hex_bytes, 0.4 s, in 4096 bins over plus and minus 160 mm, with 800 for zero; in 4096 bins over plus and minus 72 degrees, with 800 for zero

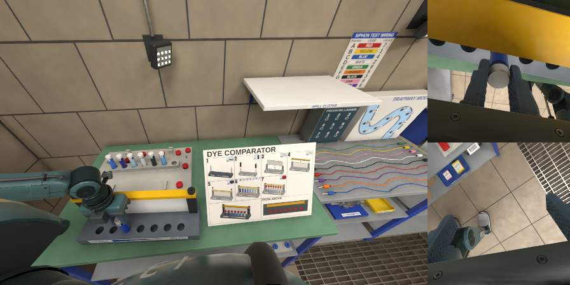R 400 574 -15, 8 94 32, 96 1 -28, 110. L -311 527 227, 1 100 0, 100 -1 4, 24. Base. Head 15 40. Camera 1438, 0 64 76, 100 0 0

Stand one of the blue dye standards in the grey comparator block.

8008008008008008000008037FF873800800800FF5800800800800800
